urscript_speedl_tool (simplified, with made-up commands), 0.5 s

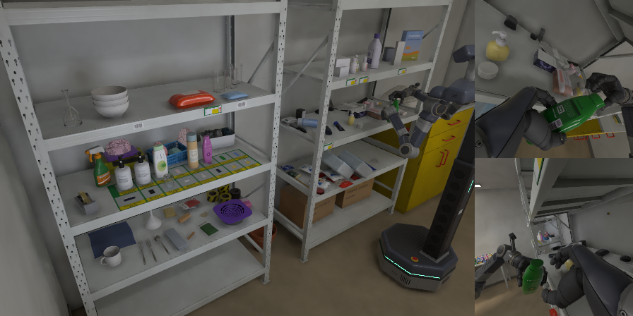R 1191 758 2332, -38 49 -78, -89 -41 18, 50, tips 15 14 124, 23 79 125, 6 80 125, -10 40 66, -21 39 60. L 1132 816 2234, 84 29 46, 54 -32 -78, 51, tips 15 -12 125, 23 -78 125, 7 -77 125, -10 -43 56, -22 -41 51. Base. Camera 942, 0 47 88, 100 0 0

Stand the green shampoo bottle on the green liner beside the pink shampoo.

right: speedl(in_tool([0.005, 0.013, 0.023, 0.43, 0.21, -0.51]), a=5)
right: rq_move(121)
right: set_thumb([0.000, 0.000, 0.000])
right: set_index([0.000, 0.000, 0.000])
right: set_middle([0.000, 0.000, 0.000])
right: set_ring([0.000, 0.000, 0.000])
right: set_little([0.000, 0.000, 0.000])
left: speedl(in_tool([0.013, 0.017, 0.048, -0.08, 0.01, 0.08]), a=5)
left: rq_move(161)
left: set_thumb([0.000, 0.000, 0.000])
left: set_index([0.000, 0.000, 0.000])
left: set_middle([0.000, 0.000, 0.000])
left: set_ring([0.000, 0.000, 0.000])
left: set_little([0.000, 0.000, 0.000])
set_base([0.000, 0.000, 0.000])
